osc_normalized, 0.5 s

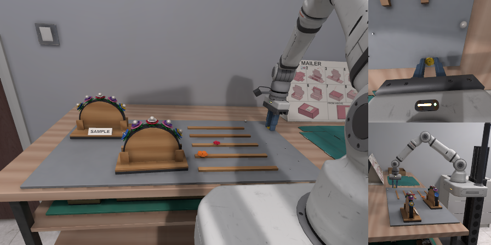R 628 -184 22, 0 0 -100, 100 3 0, 24. Base. Camera -102 277 367, 91 -12 -41, -10 -99 5

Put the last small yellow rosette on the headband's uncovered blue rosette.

[-0.052, 0.135, 0.188, -0.059, -0.011, 0.000, 0.59, 0.000, 0.000, 0.000]
